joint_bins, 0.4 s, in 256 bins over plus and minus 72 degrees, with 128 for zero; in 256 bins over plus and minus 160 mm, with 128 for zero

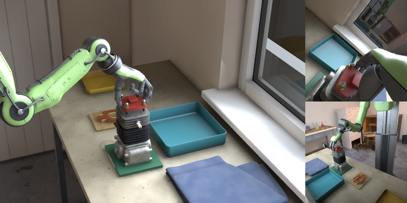R joints 10 15 107 -81 13, 524 -278 225, -1 -12 -99, 97 -23 2, 69, tips 15 4 124, 24 88 126, 6 87 125, -10 42 56. Torso joints 856. Base. Camera -218 -1414 1039, 50 69 -52, 81 -58 1

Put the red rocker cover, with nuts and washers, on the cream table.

130 128 131 123 128 142 128 128 128 128 128 128 128 128 128 128 128 128 128 128 128 128
